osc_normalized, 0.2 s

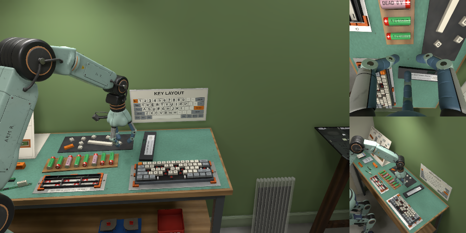R 469 -170 87, -1 0 -100, 96 -28 -1, 41, tips 0 -28 147, 25 14 146, -25 14 147. Base. Camera -372 -505 716, 86 11 -50, 14 -99 1

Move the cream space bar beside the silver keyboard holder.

[0.181, 0.312, -0.015, 0.002, 0.000, 0.193, 0.42, 0.000, 0.000, 0.000, 0.000, 0.000, 0.000, 0.000, 0.000, 0.000, 0.000, 0.000, 0.000]
